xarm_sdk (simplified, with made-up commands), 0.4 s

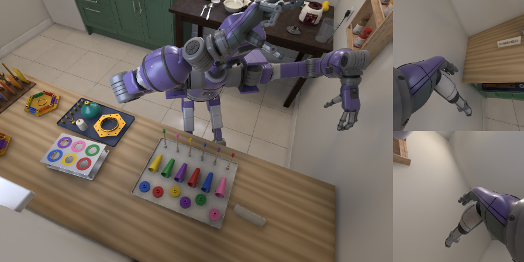R 422 58 694, 59 79 14, -60 33 73, 96, tips 15 -12 123, 24 105 124, 6 106 125, -10 40 66. L 413 440 300, 0 0 -100, -100 0 0, 96, tips 15 12 123, 21 -106 124, 4 -106 125, -13 -107 122. Base. Camera 844 -236 944, -55 13 -83, 15 99 5
right.set_servo_cartesian([422.5, 57.9, 694.2, 79.4, 42.4, 135.9])
right.set_gripper_position(850)
right.move_thumb(15.0, -12.3, 123.0)
right.move_index(23.7, 105.4, 124.3)
right.move_middle(6.1, 106.3, 125.3)
right.move_ring(-10.1, 40.1, 66.2)
left.set_servo_cartesian([412.6, 439.9, 300.2, 179.9, 0.0, -90.0])
left.set_gripper_position(850)
left.move_thumb(15.0, 12.0, 123.1)
left.move_index(21.1, -105.7, 124.2)
left.move_middle(4.0, -106.2, 125.3)
left.move_ring(-12.5, -106.9, 121.5)
base.move(0.0, 0.0, 0.0)

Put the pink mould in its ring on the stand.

right.set_servo_cartesian([440.8, 44.8, 688.5, 95.9, 16.6, 149.2])
right.move_thumb(14.9, -12.0, 123.1)
right.move_middle(5.4, 106.3, 125.3)
right.move_ring(-10.2, 39.9, 66.3)
left.set_servo_cartesian([412.7, 439.8, 300.8, 180.0, 0.0, -90.0])
base.move(-0.1, 0.2, 0.0)
